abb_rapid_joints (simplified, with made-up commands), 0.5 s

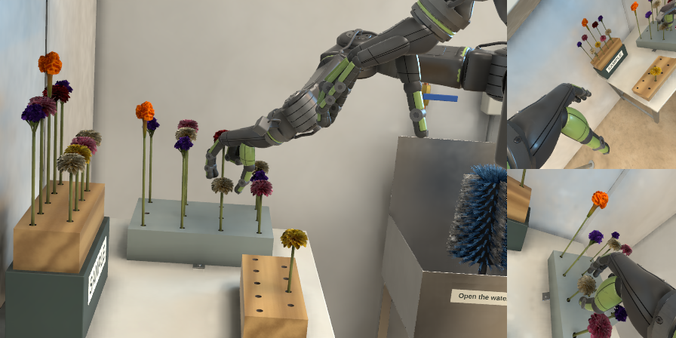R joints 92 37 -108 94 -140 88 -69, 599 -263 175, 19 -17 -97, 68 -69 25, 51, tips 15 14 125, 24 80 126, 6 80 125, -10 40 66, -21 39 59. L joints 101 59 -66 81 94 -87 -5, 532 336 426, 0 0 -100, -87 50 0, 96, tips 15 12 123, 21 -106 124, 4 -106 125, -13 -107 122, -28 -104 102. Torso joints 438. Base. Camera 906 1318 631, -21 -94 -26, -98 20 8
T_ROB_R: MoveAbsJ [92.4,36.6,-107.6,93.7,-139.5,88.2,-69.3], v10, fine, tool0;
T_ROB_R: g_MoveTo 50.9;
T_ROB_R: Set_thumb [15.2,14.1,124.7];
T_ROB_R: Set_index [23.8,80.0,125.6];
T_ROB_R: Set_middle [5.9,80.0,125.3];
T_ROB_R: Set_ring [-9.6,40.0,65.9];
T_ROB_R: Set_little [-21.0,39.2,59.4];
T_ROB_L: MoveAbsJ [101.2,58.7,-66.0,81.2,94.4,-87.0,-4.8], v10, fine, tool0;
T_ROB_L: g_MoveTo 96.0;
T_ROB_L: Set_thumb [15.1,12.0,123.1];
T_ROB_L: Set_index [21.1,-105.6,124.2];
T_ROB_L: Set_middle [4.0,-106.2,125.3];
T_ROB_L: Set_ring [-12.5,-106.9,121.5];
T_ROB_L: Set_little [-28.1,-104.4,102.2];
Set_torso [437.7];
Set_base [0.0,0.0,0.0];

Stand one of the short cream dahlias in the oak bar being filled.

T_ROB_R: MoveAbsJ [91.3,36.4,-108.1,92.8,-140.5,87.2,-68.7], v30, fine, tool0;
T_ROB_R: g_MoveTo 47.9;
T_ROB_R: Set_thumb [15.2,16.6,124.7];
T_ROB_R: Set_index [23.8,77.2,125.6];
T_ROB_R: Set_middle [5.9,77.2,125.3];
T_ROB_R: Set_ring [-9.7,40.5,65.7];
T_ROB_R: Set_little [-20.7,39.3,59.5];
Set_base [0.3,0.2,0.0];
